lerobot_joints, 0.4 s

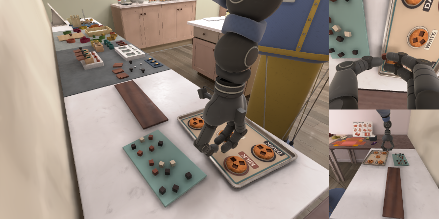R joints 104 14 -115 88 -69 13 2, 823 18 841, 0 0 -100, -95 32 0, 3, tips 0 -14 159, 15 14 160, -15 9 159. Torso joints 619. Camera 1164 145 1219, -60 -55 -58, -66 75 -5
{"j1.pos": 103.5, "j2.pos": 13.7, "j3.pos": -114.7, "j4.pos": 87.5, "j5.pos": -69.1, "j6.pos": 13.4, "j7.pos": 2.1, "grip.pos": 2, "thumb_x.pos": 0.0, "thumb_y.pos": -14.4, "thumb_z.pos": 158.7, "index_x.pos": 15.2, "index_y.pos": 13.9, "index_z.pos": 160.4, "middle_x.pos": -15.2, "middle_y.pos": 9.0, "middle_z.pos": 159.1, "t1.pos": 619.0}

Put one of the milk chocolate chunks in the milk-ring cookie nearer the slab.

{"j1.pos": 100.3, "j2.pos": 11.4, "j3.pos": -111.3, "j4.pos": 88.1, "j5.pos": -70.9, "j6.pos": 10.6, "j7.pos": 20.7, "grip.pos": 0, "thumb_x.pos": 0.0, "thumb_y.pos": -11.0, "thumb_z.pos": 156.6, "index_x.pos": 15.2, "index_y.pos": 9.8, "index_z.pos": 158.4, "middle_x.pos": -15.2, "middle_y.pos": 8.9, "middle_z.pos": 158.9, "t1.pos": 619.1}
